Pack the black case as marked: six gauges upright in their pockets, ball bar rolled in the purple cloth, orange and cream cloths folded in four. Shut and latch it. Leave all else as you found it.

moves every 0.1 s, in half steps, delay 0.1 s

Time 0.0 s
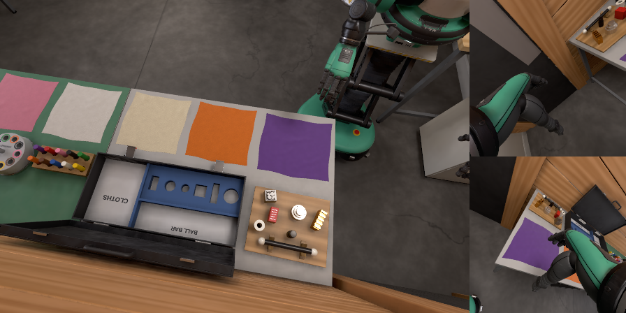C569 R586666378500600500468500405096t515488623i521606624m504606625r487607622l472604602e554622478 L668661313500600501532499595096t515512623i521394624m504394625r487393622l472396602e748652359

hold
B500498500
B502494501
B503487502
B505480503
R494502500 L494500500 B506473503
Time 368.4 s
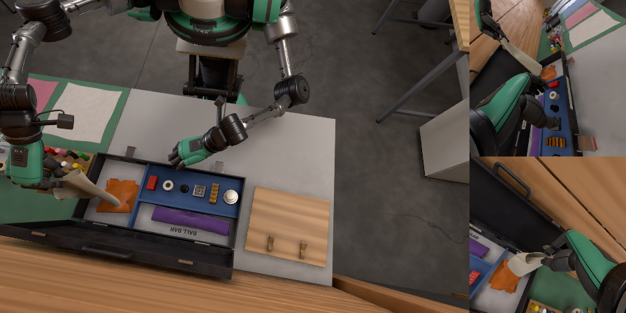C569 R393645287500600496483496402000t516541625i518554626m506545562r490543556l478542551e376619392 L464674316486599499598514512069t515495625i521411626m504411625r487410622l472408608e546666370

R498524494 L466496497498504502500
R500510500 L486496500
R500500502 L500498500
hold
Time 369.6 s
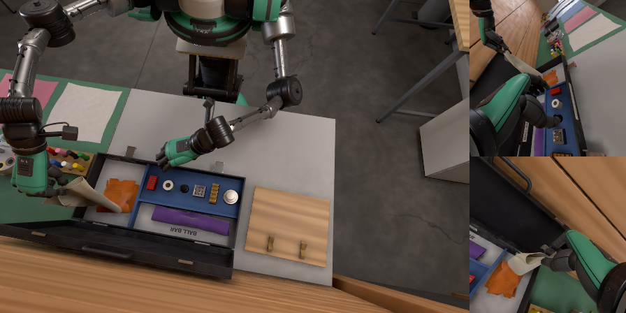C569 R393649285499600495483495402000t516541625i518554626m506545562r490543556l478542551e376620392 L459674315485599498598515510069t515495625i521411626m504411625r487410622l472408608e543666369

hold
hold
hold
hold
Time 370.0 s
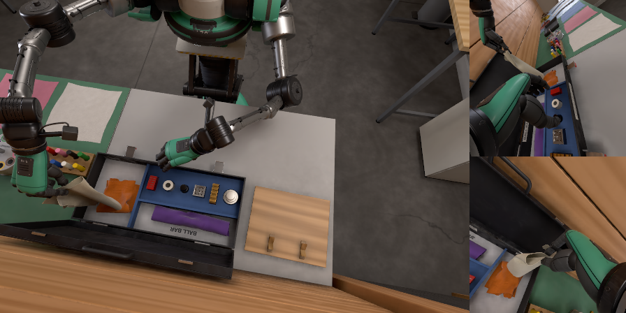C569 R393649285499600495483495402000t516541625i518554626m506545562r490543556l478542551e376620392 L459674315485599498598515510069t515495625i521411626m504411625r487410622l472408608e543666369

hold
hold
hold
hold
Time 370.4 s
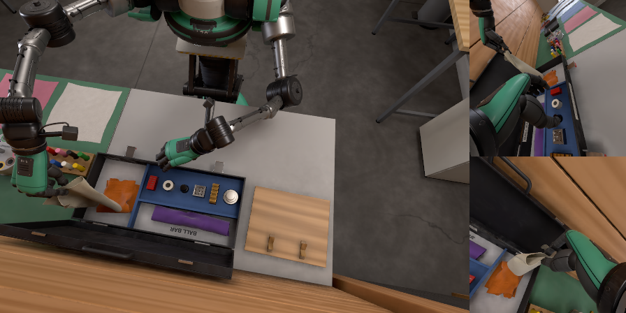C569 R393649285499600495483495402000t516541625i518554626m506545562r490543556l478542551e376620392 L459674315485599498598515510069t515495625i521411626m504411625r487410622l472408608e543666369

hold
hold
hold
hold
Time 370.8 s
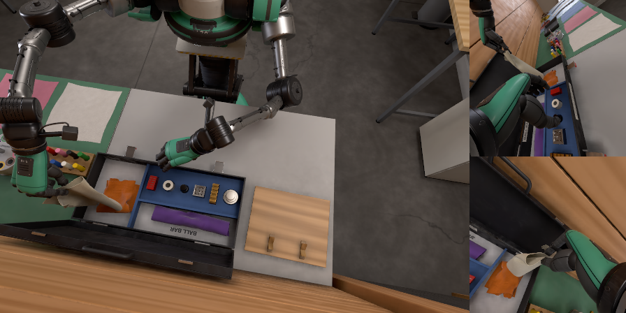C569 R393649285499600495483495402000t516541625i518554626m506545562r490543556l478542551e376620392 L459674315485599498598515510069t515495625i521411626m504411625r487410622l472408608e543666369

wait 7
R500510498 L504498504500496500500
R500522494498502500500 L506496508500494500500
R502528494 L508496510500492500500
R502524498e496506502 L508496508500492500500
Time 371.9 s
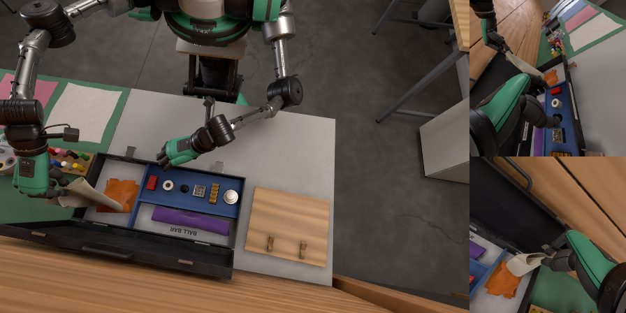C569 R393652284499600495482495402000t516541625i518554626m506545562r490543556l478542551e376622392 L459673316485599498598515512069t515495625i521411626m504411625r487410622l472408608e544666369

R502520510498500502500e486500512 L508496510500490500500
R504514522496500502500 L508494510500490500500
R505510536494500502500 L508494510500492500500
R507512546494498500500 L508496510500492500500
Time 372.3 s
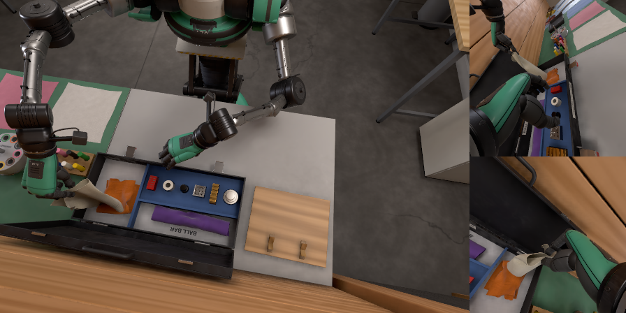C569 R393656287498600493482493402000t516541625i518554626m506545562r490543556l478542551e371622395 L461672318485599497597515519069t515495625i521411626m504411625r487410622l472408608e547667371

R507514548494498500500 L508496510500492500500
R507518546494500500500 L508496510500492500500
R507520542 L508494510500492500500
R507524540496500500500 L508496508502492500500
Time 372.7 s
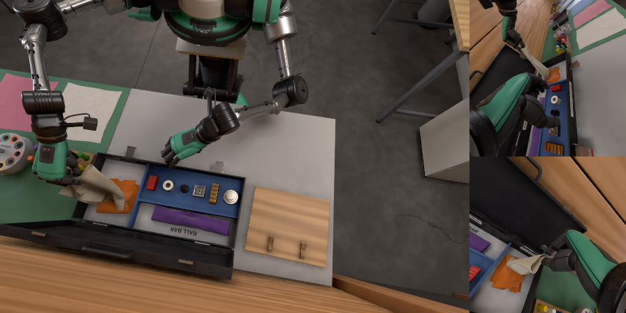C569 R395659296498599488482488402000t516541625i518554626m506545562r490543556l478542551e364625403 L462672320485599496596515524069t515495625i521411626m504411625r487410622l472408608e550668372

R507526538496500500500 L506496506
R507530536496500500500
R505530534
R505530532498500500500
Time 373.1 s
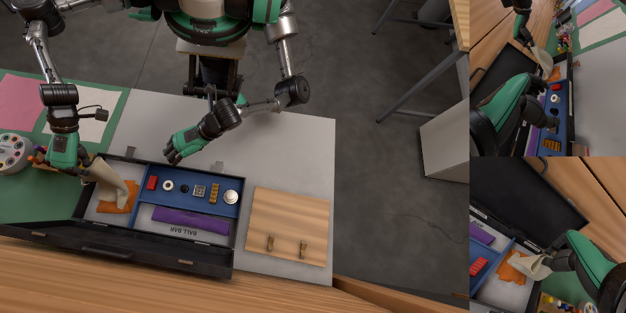C569 R396664303498599485482485403000t516541625i518554626m506545562r490543556l478542551e360627409 L463671321485599496595515527069t515495625i521411626m504411625r487410622l472408608e550668372

R505530530 L500500500
R505530528e490502518
R503528526
R503528524
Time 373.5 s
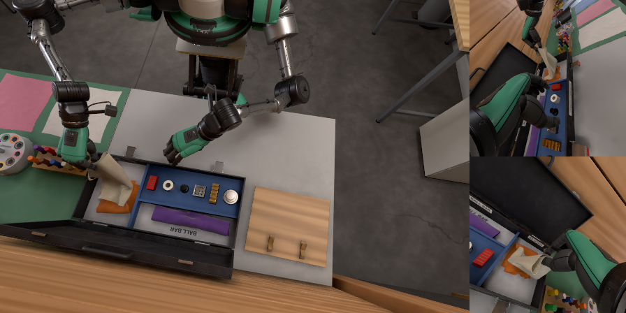C569 R397671309497599485482484403000t516541625i518554626m506545562r490543556l478542551e357629414 L463671321485599496595515527069t515495625i521411626m504411625r487410622l472408608e550669372

R504528522
R504528520
R504524516
R502522514
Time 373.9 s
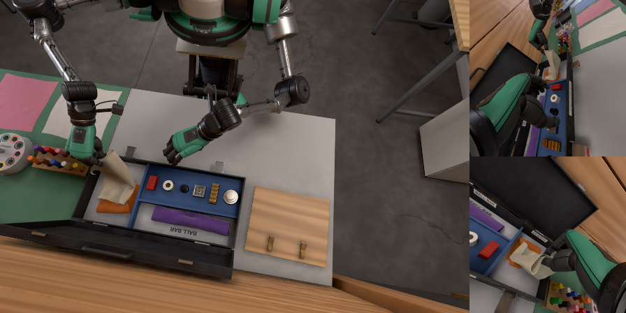C569 R398676313497599485482484403000t516541625i518554626m506545562r490543556l478542551e356631416 L463671321485599496595515527069t515495625i521411626m504411625r487410622l472408608e550669372

R502512508
hold
hold
hold
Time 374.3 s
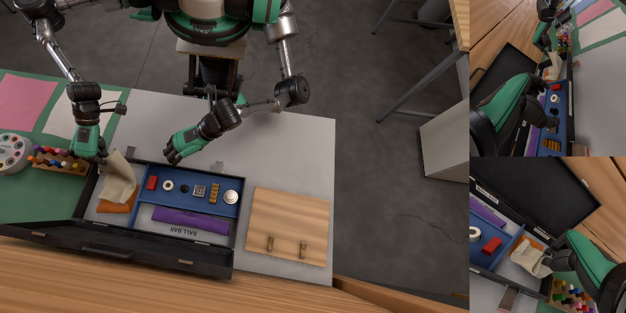C569 R398678315497599485482484403000t516541625i518554626m506545562r490543556l478542551e355631417 L463671321485599496595515527069t515495625i521411626m504411625r487410622l472408608e550669372

hold
hold
hold
hold
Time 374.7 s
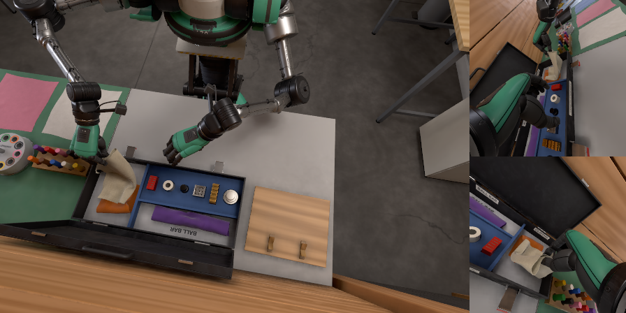C569 R398678315497599485482485403000t516541625i518554626m506545562r490543556l478542551e355631417 L463671321485599496595515527069t515495625i521411626m504411625r487410622l472408608e550669372

hold
hold
hold
hold
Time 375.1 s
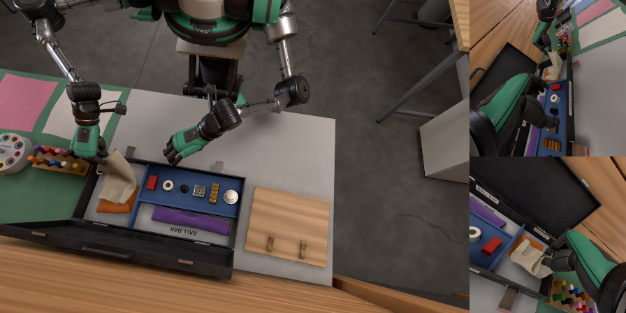C569 R398678315497599485482485403000t516541625i518554626m506545562r490543556l478542551e355631417 L463671321485599496595515527069t515495625i521411626m504411625r487410622l472408608e550669372

hold
R500508506502500500500
R500514510
R500520512504502500500
R500522508504504500500
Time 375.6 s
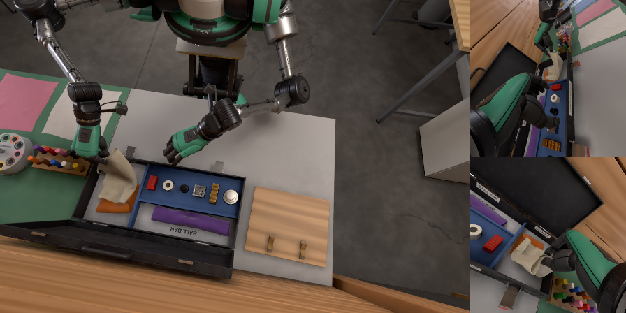C569 R398681316497599486482486403000t516541625i518554626m506545562r490543556l478542551e355632417 L463671321485599496595515527069t515495625i521411626m504411625r487410622l472408608e550669372

R500524506506504500500
R500524502508506498500
R498522494510508498500
R496522486514510496500
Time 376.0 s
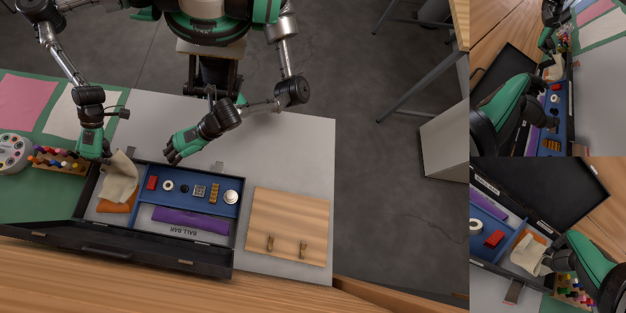C569 R398686316498600492478491403000t516541625i518554626m506545562r490543556l478542551e356633415 L463671321486599496595515527069t515495625i521411626m504411625r487410622l472408608e550669372

R496520478516508496500
R497516474518508496500
R497514472516508496500
R495510474516506496500
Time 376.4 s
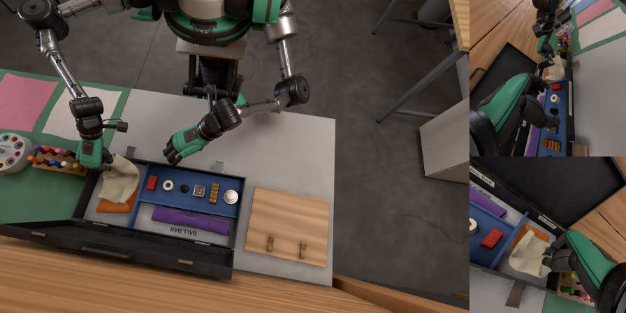C569 R397689312501600503472503404000t516541625i518554626m506545562r490543556l478542551e360633408 L463671321486599496595515527069t515495625i521411626m504411625r487410622l472408608e550669372

R495508474514506496500e523494469
R495506476512504496500e523492469
R495504476510504498500
R496502480508502498500
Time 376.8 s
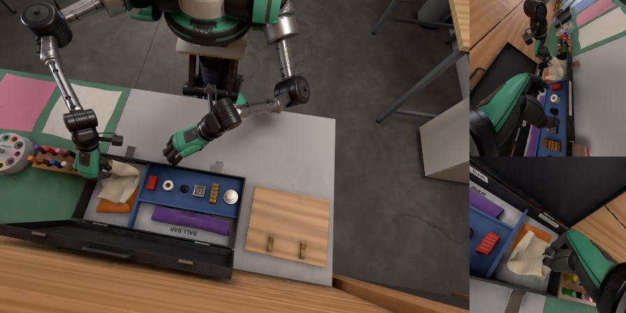C569 R396691307504599513469513406000t516541625i518554627m506545562r490543556l478542551e365632401 L463671321486599496595515527069t515495625i521411626m504411625r487410622l472408608e550669372

R498498488504502498500
hold
hold
hold
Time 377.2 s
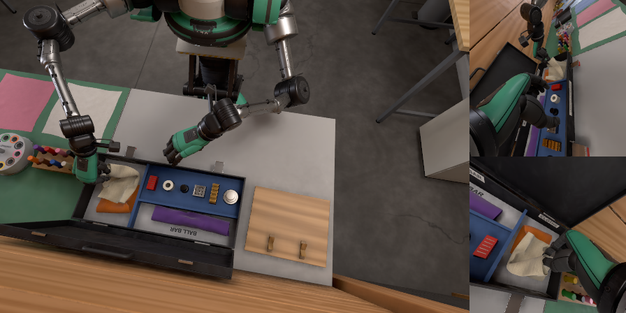C569 R396691306505599515469515406000t516541625i518554627m506545562r490543556l478542551e366632400 L463671321485599496595515527069t515495625i521411626m504411625r487410622l472408608e550669372

R500500500
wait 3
R500500496500508500500
R500500490500518500500
R500502484500526500500
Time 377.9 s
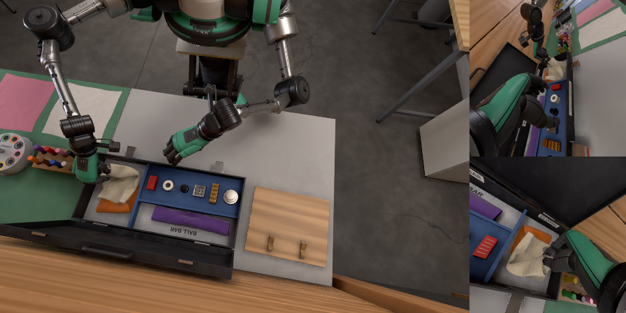C569 R396691305505599514466515407000t516541625i518554627m506545562r490543556l478542551e367632399 L463671321486599496595515527069t515495625i521411626m504411625r487410622l472408608e550669372

R500502484500528500500
R500504482498530502500
R498506482498532502500
R500508482500532500500
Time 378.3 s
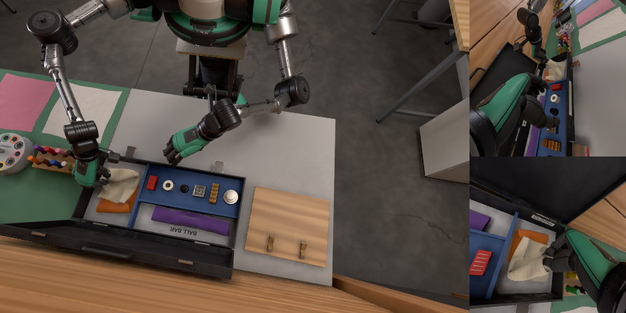C569 R396692302508599513448515416000t516541625i518554626m506545562r490543556l478542551e371633394 L463671321486599496595515527069t515495625i521411626m504411625r487410622l472408608e550669372

R498508482500532500500
R500508484498532502500
R500508484498530502500
R500508486498526502500
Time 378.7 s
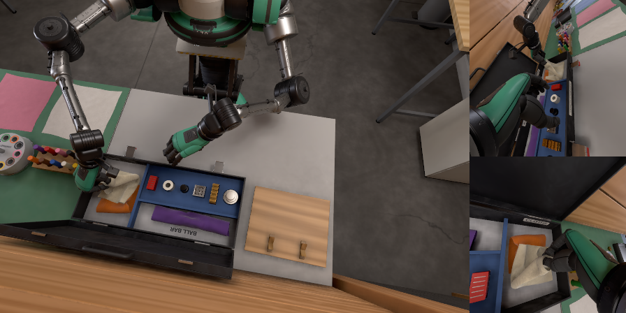C569 R396694298510599510430514430000t516541625i518554626m506545562r490543556l478542551e377634390 L463671321486599496595515527069t515495625i521411626m504411625r487410622l472408608e550669372

R500510486498524504500e528498481
R502510490498522504500
R502508490498518504500
R500504496498510502500
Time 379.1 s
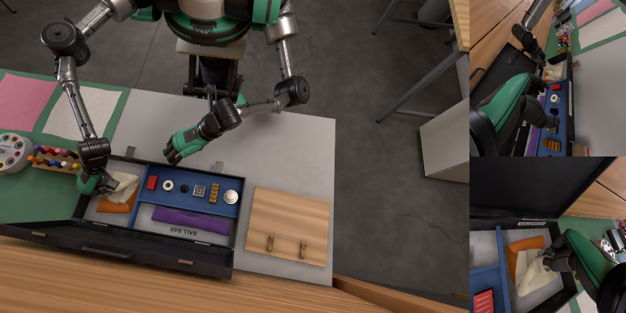C569 R396696295510599508420512442000t517541625i518554626m506545562r490543556l478542551e382634386 L463671321486599496595515527069t515495625i521411626m504411625r487410622l472408608e550669372

R500502498
hold
hold
hold
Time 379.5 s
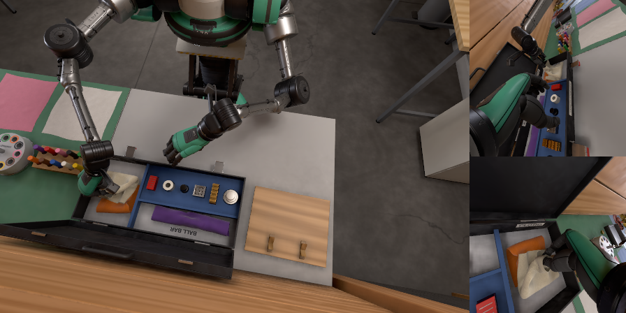C569 R396697295509599507418512444000t517541625i518554626m506545562r490543556l478542551e382635386 L463671321486599496595515527069t515495625i521411626m504411625r487410622l472408608e550669372

hold
hold
hold
R500496506496496502500
R502492512494490506500
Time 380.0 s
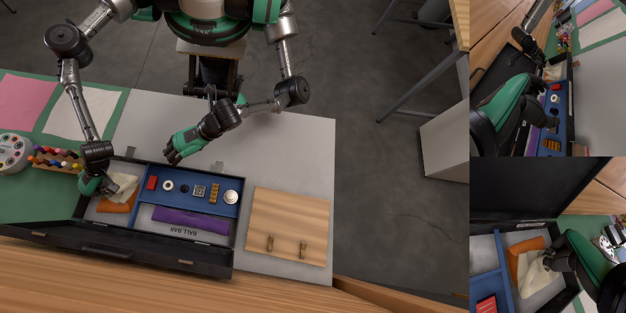C569 R396697295509599506418511443000t517541625i518554626m506545562r490543556l478542551e382634386 L463671321485599496595515527069t515495625i521411626m504411625r487410622l472408608e550669372

R502490516492486508500
R504488516490484510500
R504488516488484510500
R504488516486484510500
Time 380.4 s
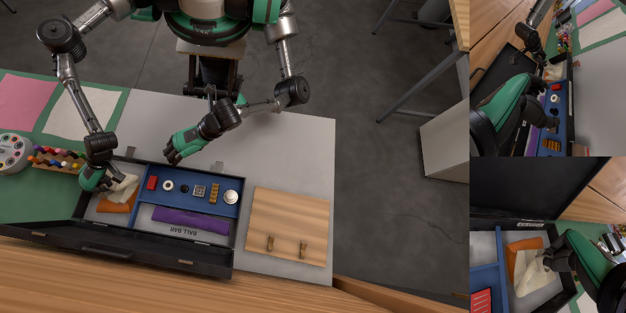C569 R396694298502600500424501434000t517541625i518554626m506545562r490543556l478542551e376633390 L463671321485599496595515527069t515495625i521411626m504411625r487410622l472408608e550669372

R502490518486482510500
R502490518484482510500
R502490520484482510500
R502490520482482510500
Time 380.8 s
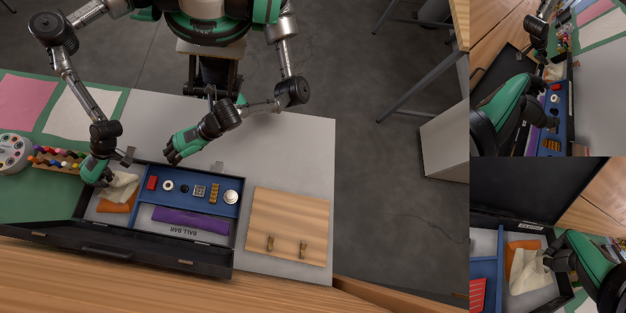C569 R396692301496599488433488426000t517541625i518554626m506545562r490543556l478542551e370632396 L463671321485599496595515527069t515495625i521411626m504411625r487410622l472408608e550669372

R502490520480482510500
R502492522478482510500
R504494522476484507500e471500535
R503494524476484507500
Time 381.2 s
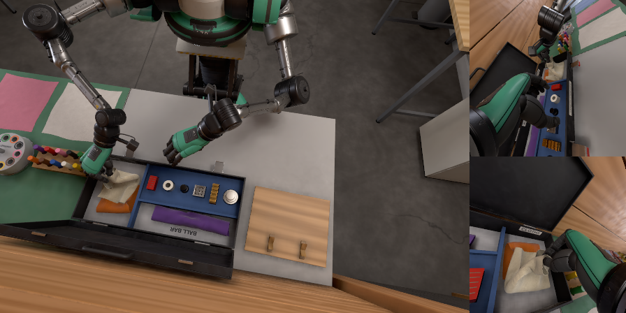C569 R396691305491596473444473422000t516540625i518553626m506545562r490543556l478542551e363633403 L463671321485599496595515527069t515495625i521411626m504411625r487410622l472408608e550669372

R502494522476484505500
R501496524474484505500
R502496522472484505500
R502496522472486505500
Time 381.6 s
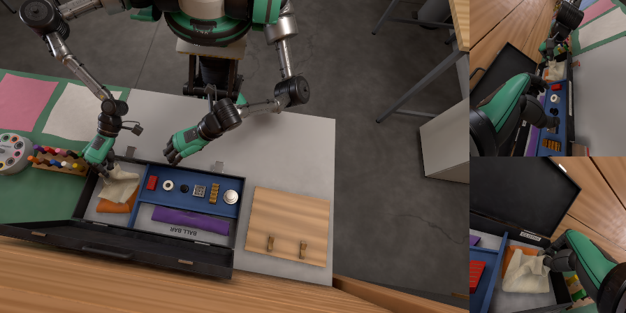C569 R397689308491589455454456423000t516540625i518553626m506545562r490543556l478542551e358635411 L463671321485599496595515527069t515495625i521411626m504411625r487410622l472408608e550669372

R502498522472486503500
R502498522472488501500
R502500522470488501500
R500500520470490499500
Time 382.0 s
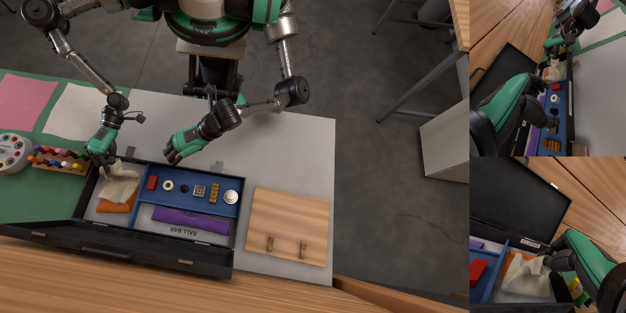C569 R397688312493578438462440430000t516540625i518553626m506545562r490543556l478542551e355638419 L463671321485599496595515527069t515495625i521411626m504411625r487410622l472408608e550669372

R500500520472490499500
R500498518472490499500e494510520
R502500518472492499500
R502502516474494497500
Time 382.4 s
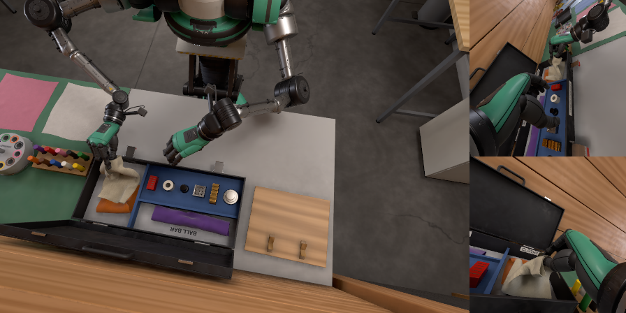C569 R397688315498564423466428440000t516540625i518553626m506545562r490543556l478542551e353641423 L463671321485599496595515527069t515495625i521411626m504411625r487410622l472408608e550669372

R502502514476494497500
R502502512478494498500
R500502508484496498500
R500500504
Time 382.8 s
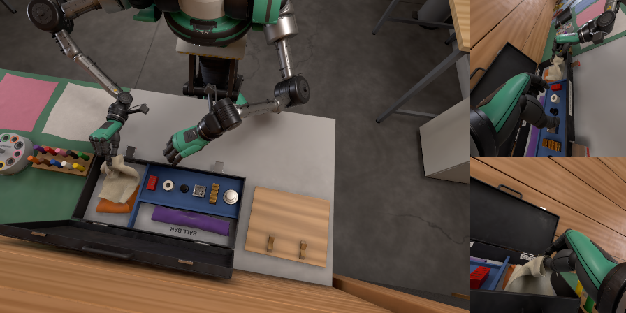C569 R398688317501553415466420450000t516540625i518553626m506545562r490543556l478542551e353644424 L463671321485599496595515527069t515495625i521411626m504411625r487410622l472408608e550669372

hold
hold
hold
hold
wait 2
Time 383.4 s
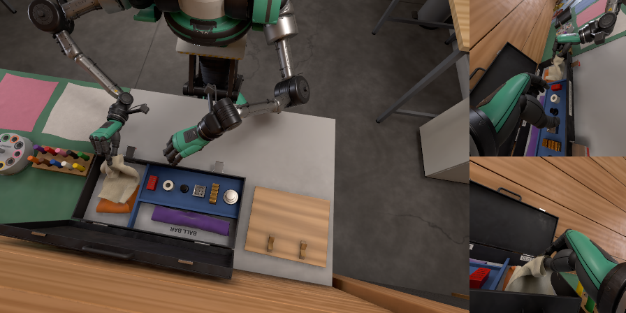C569 R398688317502552415466420451000t516540625i518553626m506545562r490543556l478542551e353644424 L463671321485599496595515527069t515495625i521411626m504411625r487410622l472408608e550669372

R500498496508498500500
R498496492518496500500
R496496490524494501500
R494496490526494501500
R494496488526494499500
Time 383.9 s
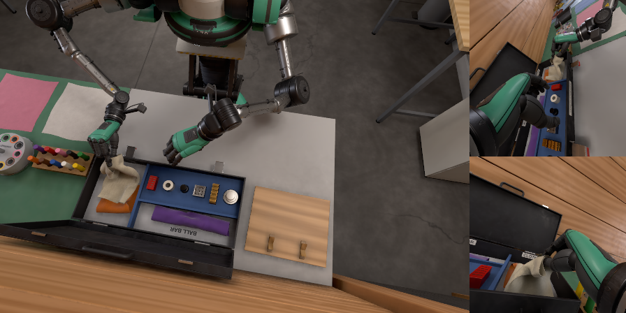C569 R397688316504562421468426440000t516540625i518553626m506545562r490543556l478542551e352641426 L463671321485599496595515527069t515495625i521411626m504411625r487410622l472408608e550669372

R496496486528492499500
R496498486530492499500
R496496486530492501500
R494496486532492501500e502470490
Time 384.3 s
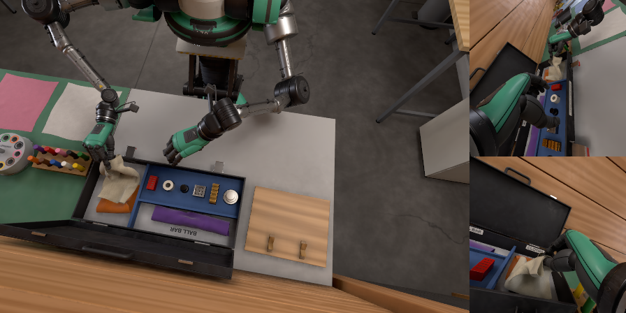C569 R397688314509576435471440426000t516540625i518553626m506545562r490543556l478542551e352637427 L463671321485599496595515527069t515495625i521411626m504411625r487410622l472408608e550669372

R494498484532492499500
R494498484534494499500
R496502484534494499500
R496500482534492499500
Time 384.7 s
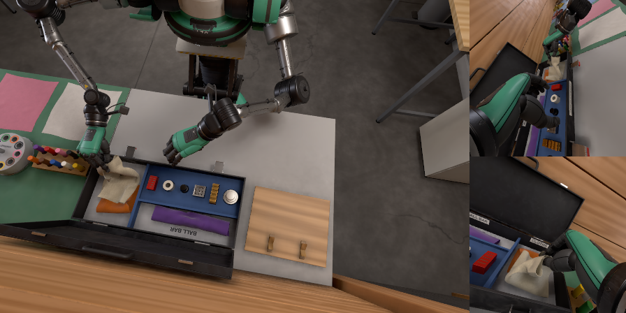C569 R396688311512588454475458413000t516540625i518553626m506545562r490543556l478542551e353631423 L463671321486599496595515527069t515495625i521411626m504411625r487410622l472408608e550669372

R494500482534492499500
R494498482536494501500
R494500482536494501500
R496502482536494499500e529464453
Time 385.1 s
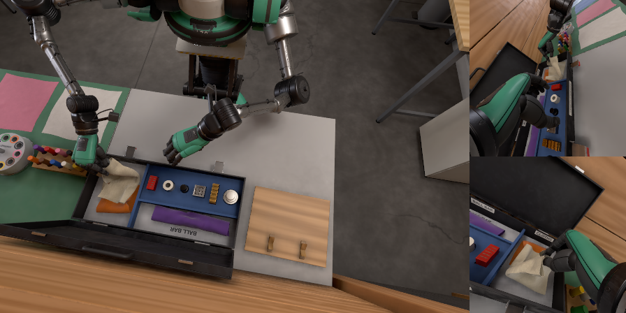C569 R395689308515596477479480404000t515541625i518553626m506545562r490543556l478542551e357625415 L463671321486599496595515527069t515495625i521411626m504411625r487410622l472408608e550668372

R496504482534494499500
R496504482534496499500
R496506484532496499500
R496506484532496499500
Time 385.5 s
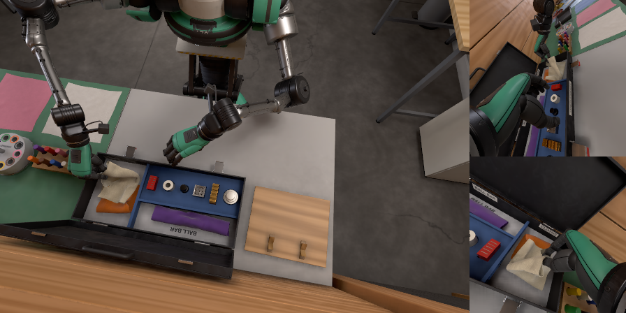C569 R394690305516599501483503402000t515541625i518553626m506545562r490543556l478542551e363621406 L463671321486599496595515527069t515495625i521411626m504411625r487410622l472408608e550669372

R496506484532494499500
R498506482530496499500
R496506484528496501500
R496506484528496501500
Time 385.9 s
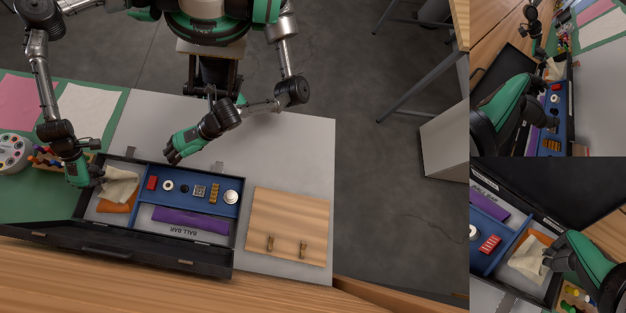C569 R394691303517596522486525404000t515541625i518553626m506545562r490543556l478542551e371623396 L463671321486599496595515527069t515495625i521411626m504411625r487410622l472408608e550669372

R496506486526496501500
R498508486526498499500
R496506486524498499500
R498506486522498500500
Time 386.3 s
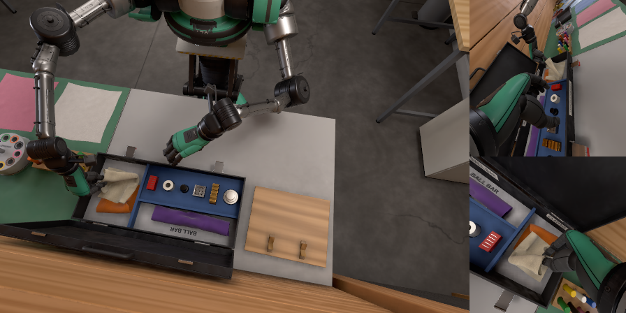C569 R393692300517590540489542410000t515541625i518553626m506545562r490543556l478542551e384628385 L463671321486599496595515527069t515495625i521411626m504411625r487410622l472408608e550669372

R496504488518498500500
R500504494512500500500
hold
hold
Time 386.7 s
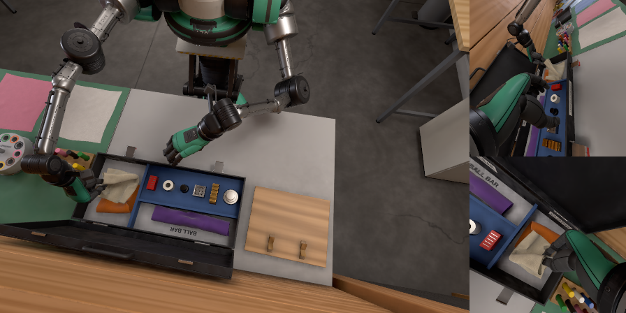C569 R393694299518585550491552415000t515541625i518553626m506545562r490543556l478542551e397634378 L464671321486599496595515527069t515495625i521411626m504411625r487410622l472408608e550669372

hold
hold
hold
hold
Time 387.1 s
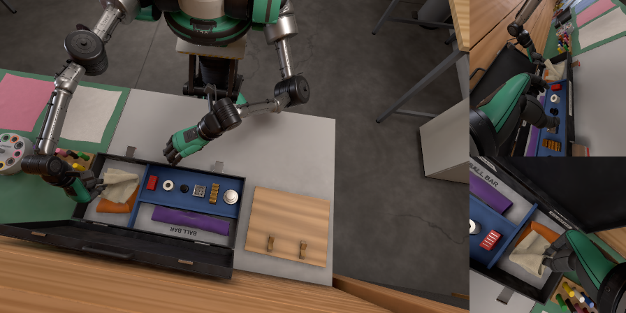C569 R393694299517585550490552415000t515541625i518553626m506545562r490543556l478542551e397633378 L463671321486599496595515527069t515495625i521411626m504411625r487410622l472408608e550669372

hold
hold
R496498496496500502500
R494498492492500506500
R492500490488500506500
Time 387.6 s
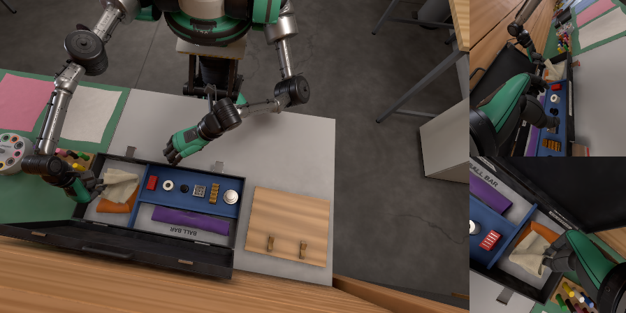C569 R392693298517586549490551414000t515541625i518553626m506545562r490543556l478542551e395633379 L463671321485599496595515527069t515495625i521411626m504411625r487410622l472408608e550669372

R490500490488500506500
R490502490486502506500
R494502488486502508500
R494502486484502508500
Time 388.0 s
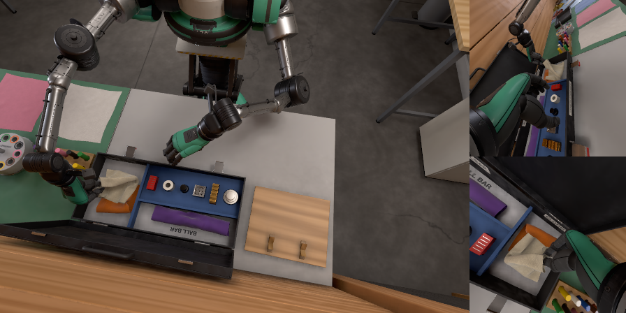C569 R390694296513590541487542410000t515541625i518553626m506545562r490543556l478542551e389630382 L463671321485599496595515527069t515495625i521411626m504411625r487410622l472408608e550669372

R494504486484500508500e482484508
R494508486484500510500
R494510486486500510500
R498514488490500508500
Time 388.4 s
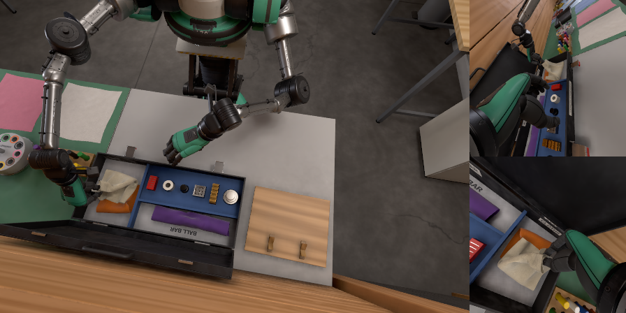C569 R389695293507595531484532406000t515541625i518553626m506545562r490543556l478542551e386628384 L463671321485599496595515527069t515495625i521411626m504411625r487410622l472408608e550669372

R500518492494500508500
R504524496498500508500
R508526498500500510500
R514522498502500512500
